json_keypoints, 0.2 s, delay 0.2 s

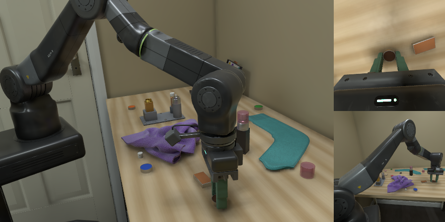R 281 -648 17, 0 0 -100, 52 86 0, 31. Base. Camera -64 -1005 391, 52 79 -34, 82 -57 -8
{"arm": {"points": [280.8, -647.8, 136.6, 267.6, -669.7, 16.7, 293.8, -626.2, 16.6]}, "base": [0.0, 0.0, 0.000]}

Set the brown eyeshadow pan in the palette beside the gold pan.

{"arm": {"points": [288.2, -640.0, 154.4, 275.9, -660.0, 34.4, 300.0, -620.0, 34.4]}, "base": [0.1, 0.2, 0.000]}
